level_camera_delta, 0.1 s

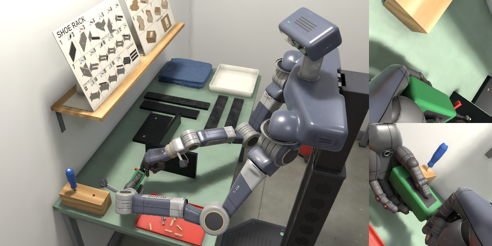R -147 996 923, -34 94 -4, -94 -34 -11, 0, tips 21 44 80, 17 48 124, 6 44 75, -10 40 66, -22 39 60. L -189 987 881, 32 11 94, 43 -90 -4, 35, tips 16 -23 124, 21 -73 125, 5 -74 125, -13 -67 122, -28 -69 109. Base. Camera 1093, 0 62 79, 100 0 0

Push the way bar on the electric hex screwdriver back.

R500500500t501501500i500500499m500500500r500500500l499499500 L500500500500500500485t506454478i499532488m499519493r500500500l500500500 B500500500
